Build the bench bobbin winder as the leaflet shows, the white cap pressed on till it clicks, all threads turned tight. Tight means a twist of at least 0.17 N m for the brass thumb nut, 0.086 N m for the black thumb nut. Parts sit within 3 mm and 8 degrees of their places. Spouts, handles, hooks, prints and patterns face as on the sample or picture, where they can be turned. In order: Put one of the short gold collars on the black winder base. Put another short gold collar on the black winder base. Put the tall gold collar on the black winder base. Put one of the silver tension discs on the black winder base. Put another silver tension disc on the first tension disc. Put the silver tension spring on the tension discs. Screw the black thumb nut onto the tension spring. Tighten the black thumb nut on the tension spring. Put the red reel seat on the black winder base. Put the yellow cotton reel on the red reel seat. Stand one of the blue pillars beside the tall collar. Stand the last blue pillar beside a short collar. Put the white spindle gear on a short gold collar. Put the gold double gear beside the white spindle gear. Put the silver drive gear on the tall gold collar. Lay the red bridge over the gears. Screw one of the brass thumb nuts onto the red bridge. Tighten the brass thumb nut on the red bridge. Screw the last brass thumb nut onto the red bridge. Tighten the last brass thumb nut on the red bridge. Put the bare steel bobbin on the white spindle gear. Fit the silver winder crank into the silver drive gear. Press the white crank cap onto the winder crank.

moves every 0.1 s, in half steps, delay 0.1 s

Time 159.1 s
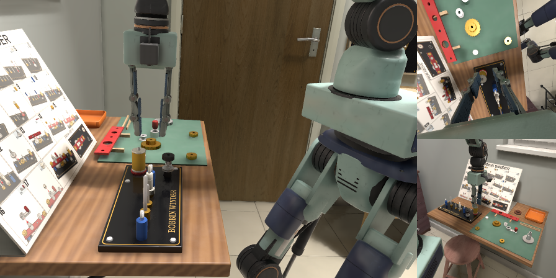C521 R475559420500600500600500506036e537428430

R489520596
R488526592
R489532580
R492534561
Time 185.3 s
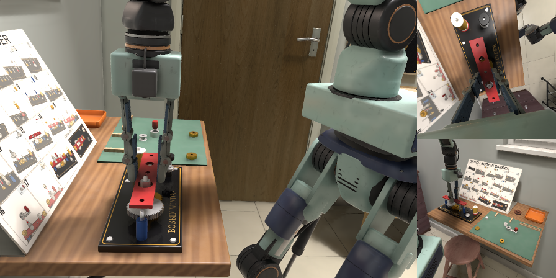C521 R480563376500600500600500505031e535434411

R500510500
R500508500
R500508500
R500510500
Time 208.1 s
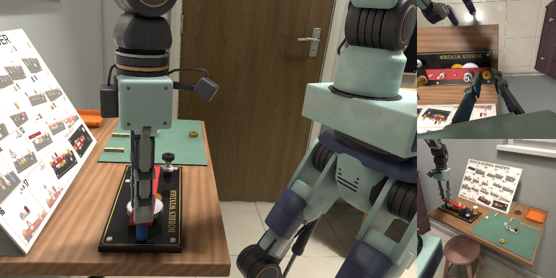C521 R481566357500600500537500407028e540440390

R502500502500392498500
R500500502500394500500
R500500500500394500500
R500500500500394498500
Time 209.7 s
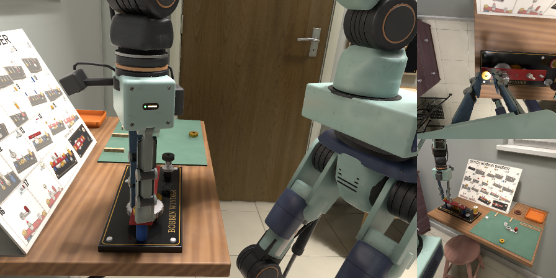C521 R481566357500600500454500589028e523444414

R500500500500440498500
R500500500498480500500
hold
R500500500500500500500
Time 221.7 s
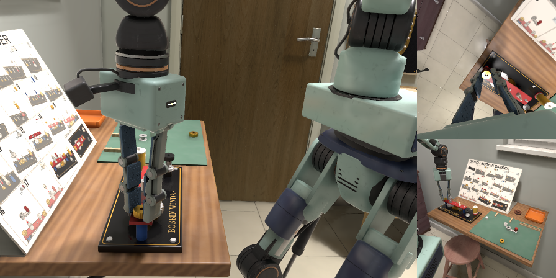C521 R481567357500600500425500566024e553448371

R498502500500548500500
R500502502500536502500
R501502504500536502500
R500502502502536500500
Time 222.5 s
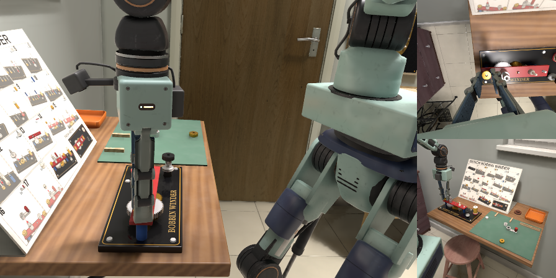C521 R481567357500600499473501596024e557452366

hold
R500502502500458500510e497496505
R500502502500416500504
R500500502500400500500
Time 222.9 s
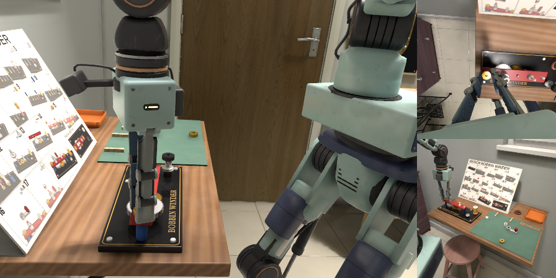C521 R481567357500600500453500588029e556452366

R500498498500398500500
R500500498500400500500
R500500498500400500500
R500500500500400500500
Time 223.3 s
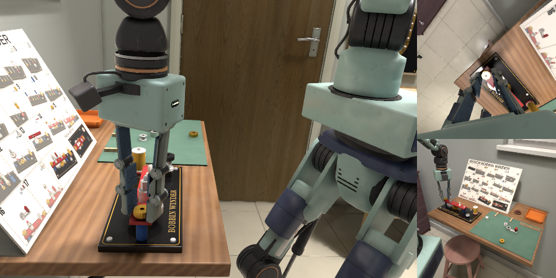C521 R481567357500600500405500532028e552448372

R500498500500400500500
R500500500500402500500
R500500498500402500500
R500500500500400498500
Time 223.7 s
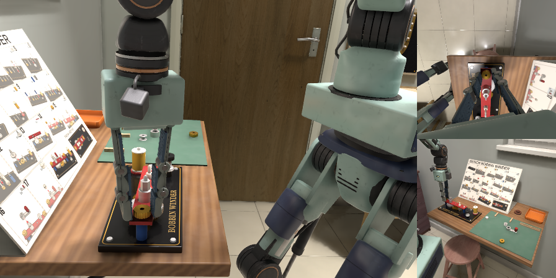C521 R481567357499600500409500458028e549444378

R500498500500400498500
R500500500500398500500
R502500500500402500500
R500500500500400498500
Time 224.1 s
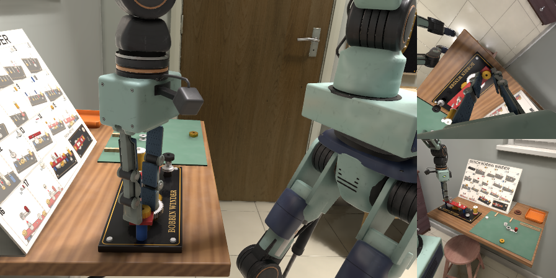C521 R481567357499600500464500407028e544442384

R500500500500400498500
R500500500500400498500
R500500500500400500500e484496524
R500500500498398500500
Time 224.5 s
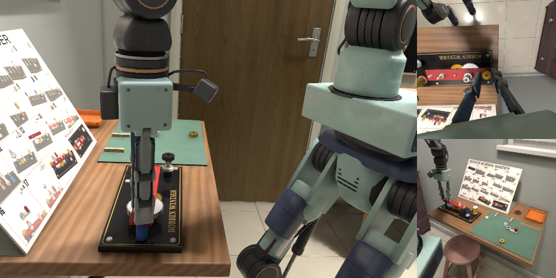C521 R481567357500600500538500407028e540441390

R502500500500406498500
R500500500500444500500
R500500500500480500500
hold
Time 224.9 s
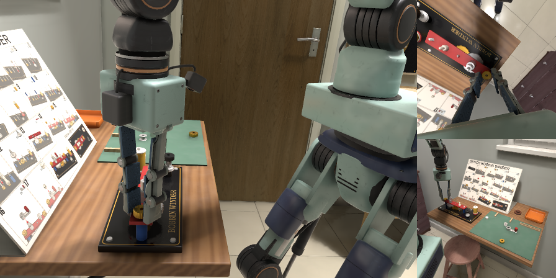C521 R481567357500600500580500440028e537440394

hold
R498500500500546500491
R498500500500592500500
R500500498500608500500
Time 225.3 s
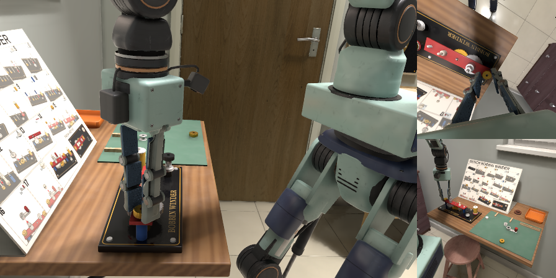C521 R481567357500600500564500423027e537440394

R500500500500606500500
R500502502500606500500
R500502500500604502500
R500500500502578502500
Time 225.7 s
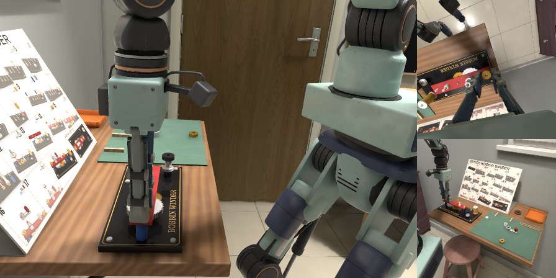C521 R481567357500600499490499401024e541441388

R500500500502552500500
R500500500500538500500
R500500500498536500500
R500500500500534500500
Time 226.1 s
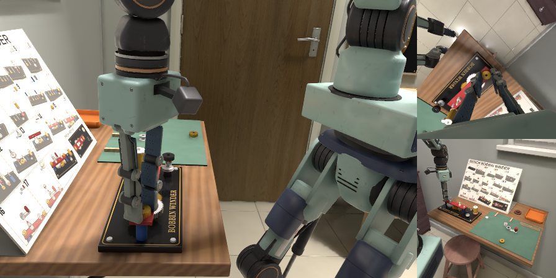C521 R481567357500600500451500413024e544442384

R500500500500538500500e511506482
R498500500500564500500
R500500500500588500500
R500500500500476500500
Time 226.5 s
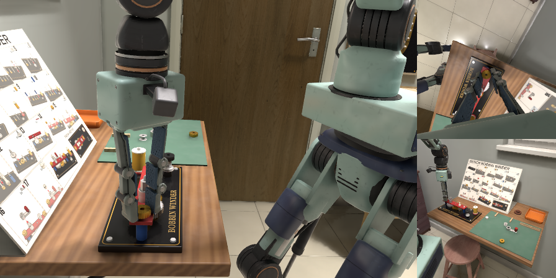C521 R481567357500600499420500440025e546443381

hold
hold
R500500500
hold
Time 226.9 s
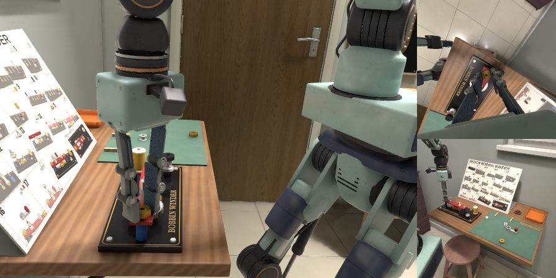C521 R481567357500600499434499425024e546442382

R500500500500504500490
R500500500500516500500
R500500500500524500500
R500500500500526500500
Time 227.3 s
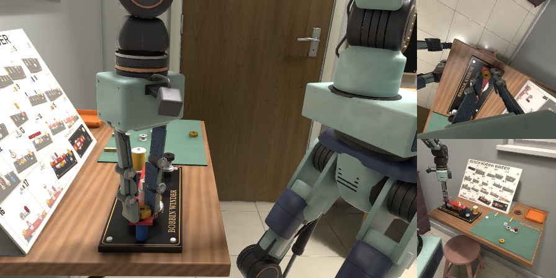C521 R481567357500600499429499430024e546443381

R500500500500522500500
R500500500500514500500
hold
hold
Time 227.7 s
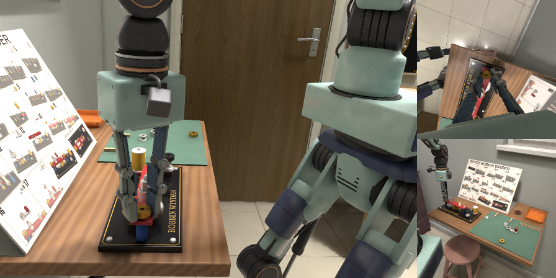C521 R481567357500600499421499439024e547443380

R500500500500512500500
R500500500500524500500
R500500500500526500500
R500500500500522500500
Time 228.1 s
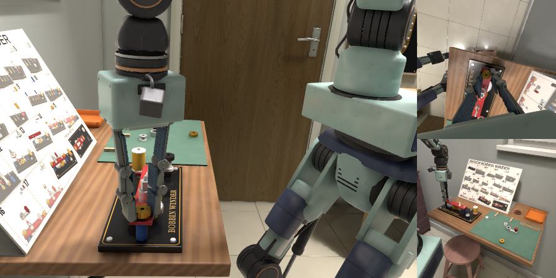C521 R481567357500600499414500448024e547443380

R500500500500514500500
hold
hold
R500500500500512502500
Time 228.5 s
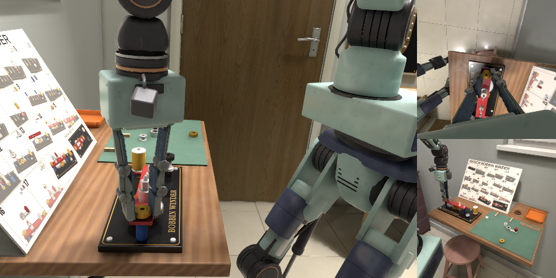C521 R481567357500600499410500456024e548444379

R500500500500524502500
R500500498500526500500
R500498500500522500500
R500498500500514500500
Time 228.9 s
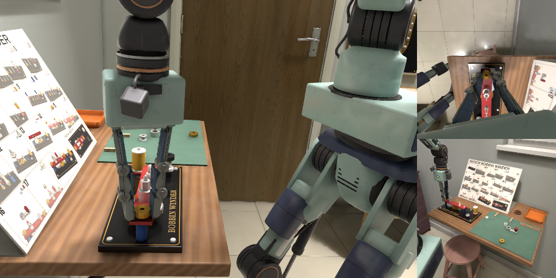C521 R481567357500600499405499470023e549444378

hold
hold
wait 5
R498498500500512500500
R498498500500522500500
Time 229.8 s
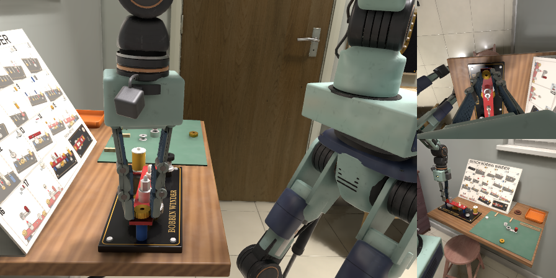C521 R481567357499600499403499474023e549444377

R498498500500526500500
R500498498500524500500
R500498498500516502500
hold
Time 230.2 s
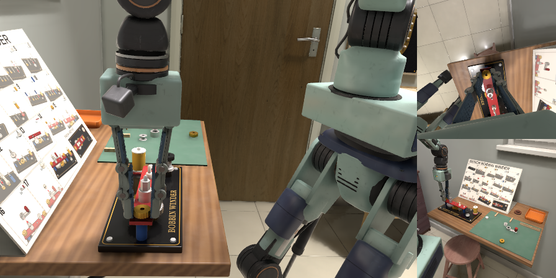C521 R481567357500600500401500490023e550445376

hold
R498498500498502500510
R498498500498502500505
hold
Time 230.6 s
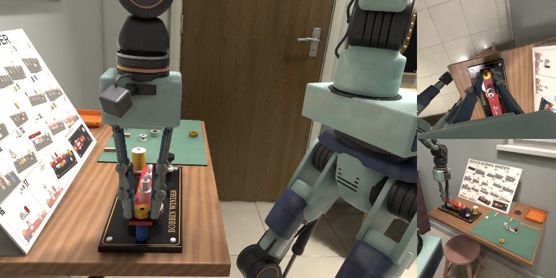C521 R481567357499600499400499492024e550445376

hold
hold
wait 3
R502502500
hold
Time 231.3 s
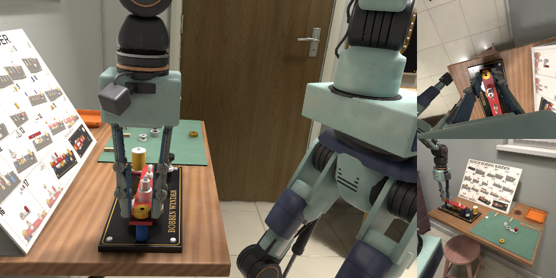C521 R481567357499600499400499493028e550445376

hold
hold
R500500500502456500509
R500500500502412500500
R500500498500398500500
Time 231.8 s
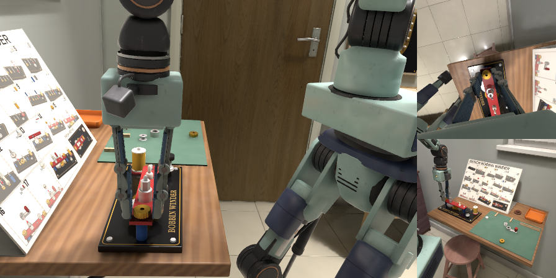C521 R481567357499600500402499480029e549444377

R500500500500398500500
R500498500500400500500
R500500500500396500500
R500500500500398500500
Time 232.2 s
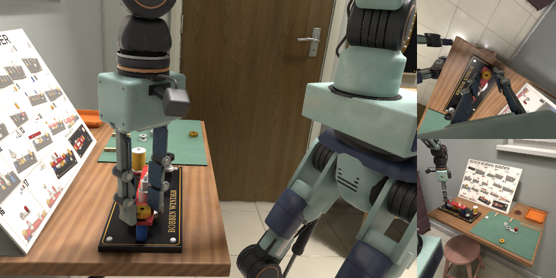C521 R481567357499600500444499417037e545442383

R500498500500406500500
R500486500500442500500
R500470500500478500500
R501452504500492500500
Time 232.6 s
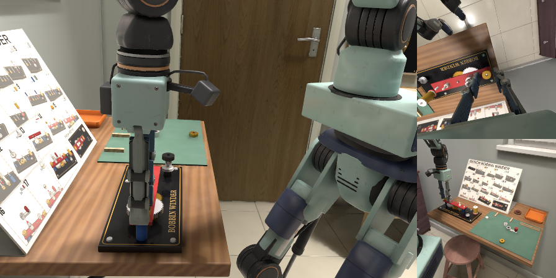C521 R481566357499600499504499400037e542440388

R503442516500490498500
R507448545502482498500e523464532
R511460575502472500500
R517476595500466500500
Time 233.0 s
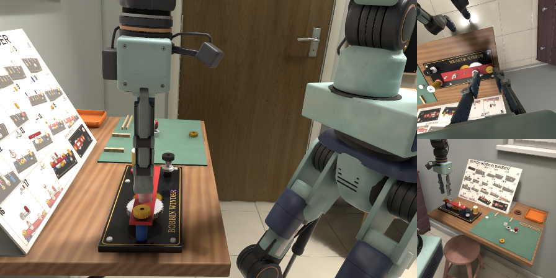C521 R481555361499600500514500401037e546433394

R517488607500464500500
R518496611500462500500
R518498609502462498500
R518500611502462498500
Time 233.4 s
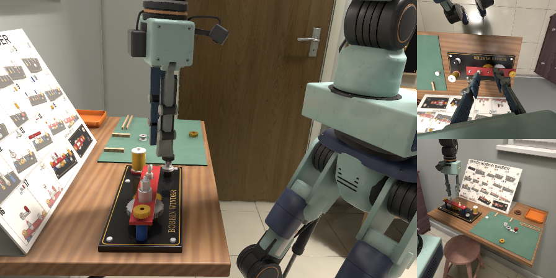C521 R485551384499600499540500408037e550425407

R518500609502464500500
R518500611502462500500
R518500609502462500500
R516500609500462500500
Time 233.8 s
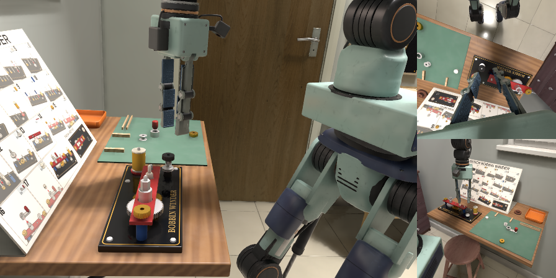C521 R489551408499600499565500424037e552420419

R518500609500464500500
R518500611502462500500
R516500609502462500500
R516500609502462500500
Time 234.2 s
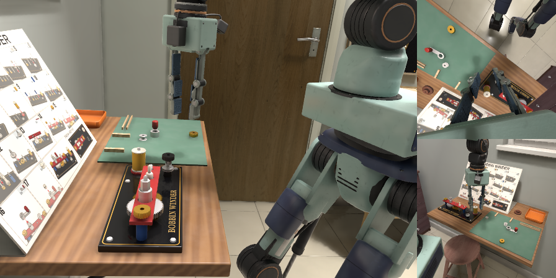C521 R492551433499600499583501445037e554418430

R518502609502464500500
R518512609502462500500
R517526603502462500500
R513550587502462500500
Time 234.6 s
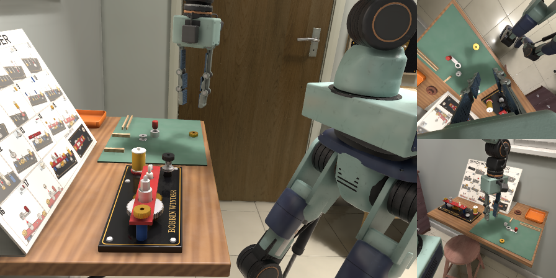C521 R496552457499600499596501470037e554418439

R510570569502464500500
R505576544502470500500
R502566520502476502500
R501546506502482502500
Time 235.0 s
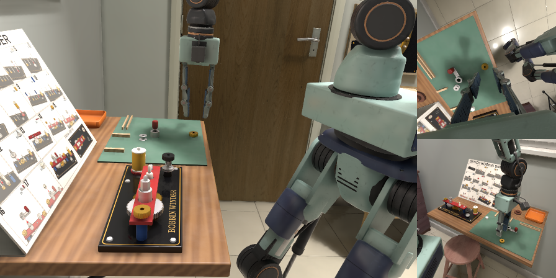C521 R498566473500600499600500496037e544425450

R500528502500490502500
R500512500500496500500
hold
hold
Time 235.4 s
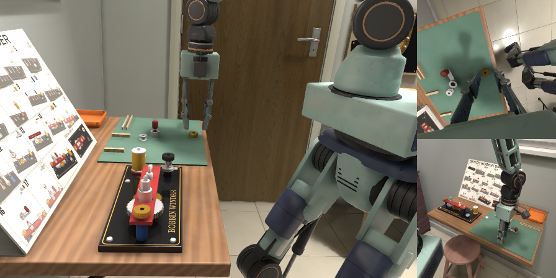C521 R498573473499600500600501505037e540428453

R500500500
R498504500
R496514501
R496524501
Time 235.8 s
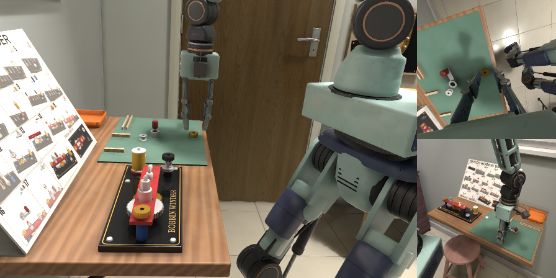C521 R498573473500600500600500505037e539428453

R498524500
R498518500
R498510500500498502500
hold
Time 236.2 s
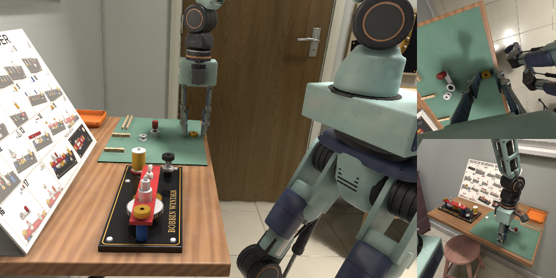C521 R497578474500600500600500505037e536431454

R502500500500500500500
hold
R500498500500500500483
hold
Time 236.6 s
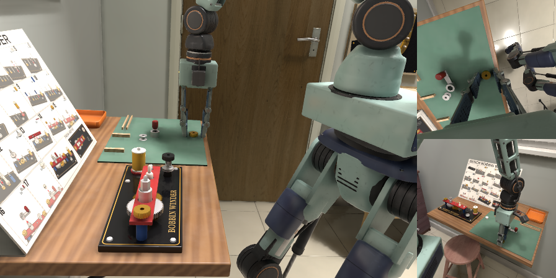C521 R497578474499600500600501506037e536431455

hold
hold
hold
hold
R500488500500498500500
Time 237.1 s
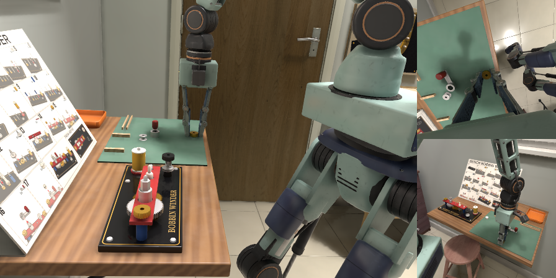C521 R497578474499600500600501506023e536431455

R499476494500494500500
R494462473500486500500e520478469
R485454448500476500500
R481458424502468500500
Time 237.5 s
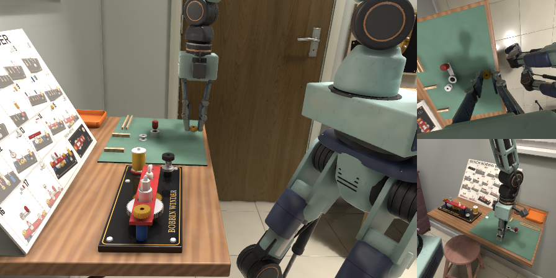C521 R496572469499600500599501514023e539428452

R478468411500466498500
R477476405500466498500
R474480401500464500500
R474482401498464500500
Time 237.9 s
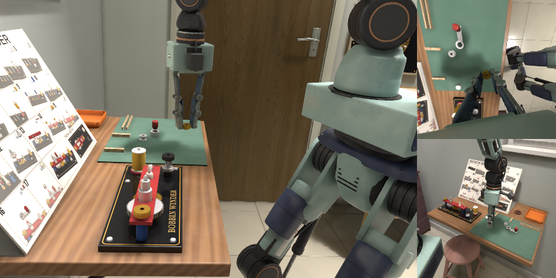C521 R492565450499600501592500539023e543424442

R474482403498464500500
R474482403498464500500
R476484403500466500500
R474484401500464500500
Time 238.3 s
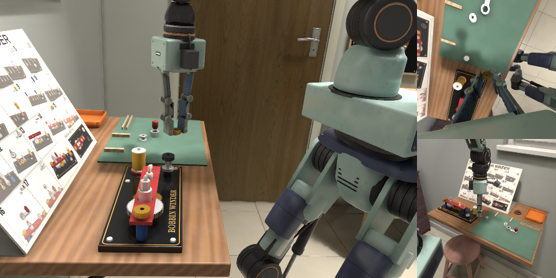C521 R486561428499600500578500563023e543424434

R474484401498464500500
R474490403498466500500
R478496411498468500500
R481508424498472500500
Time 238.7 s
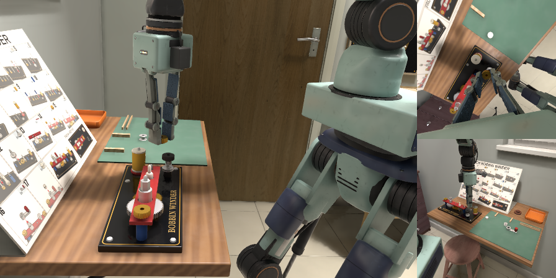C521 R481558406499600500559500581023e541426428

R485518444500478500500
R491522467500484500500
R497520486498490500500
hold
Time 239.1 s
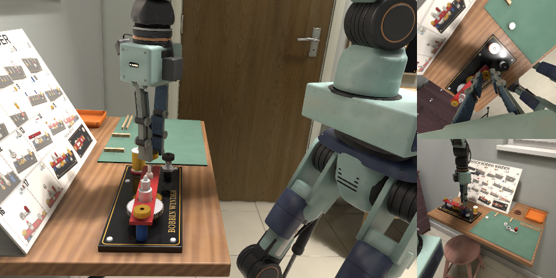C521 R479562396500600500546500589023e535430423

R500502500
R500500500
hold
hold
hold
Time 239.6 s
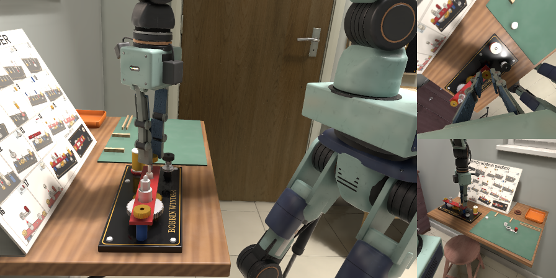C521 R478563396500600500545501589023e535430423

hold
R500502500
R500504500
R500506500
R500508500
R500508500
